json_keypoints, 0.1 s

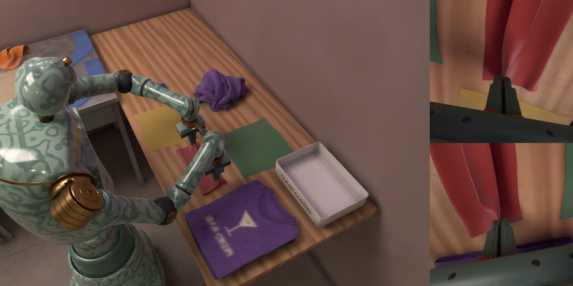R 522 -104 850, 1 -1 -100, 100 2 1, 2. L 518 109 849, 1 1 -100, -100 -2 -1, 3. Base. Camera 198 -813 1984, 27 58 -77, 89 -45 -3
{"right": {"points": [520.9, -103.4, 969.6, 510.8, -104.2, 849.5, 533.3, -103.8, 849.7]}, "left": {"points": [517.1, 108.4, 969.0, 506.6, 109.1, 848.9, 529.1, 109.4, 849.1]}, "base": [0.0, 0.0, 0.000]}

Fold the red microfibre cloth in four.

{"right": {"points": [516.8, -103.1, 982.1, 507.4, -103.9, 862.0, 527.6, -103.5, 862.1]}, "left": {"points": [512.8, 108.8, 981.4, 503.3, 109.5, 861.4, 523.3, 109.8, 861.5]}, "base": [-0.1, 0.0, 0.000]}
